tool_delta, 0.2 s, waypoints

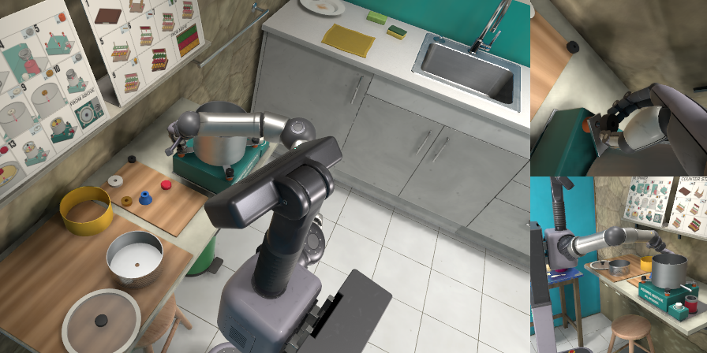R -130 888 904, 19 97 17, -66 0 75, 20, tips 12 21 105, 20 54 106, 5 54 105, -8 35 49. Base. Camera 1020, 12 74 67, 99 -16 0

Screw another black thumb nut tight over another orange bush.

R503500509500500500485t501509498i499495499m500497499r500500500 B500500500
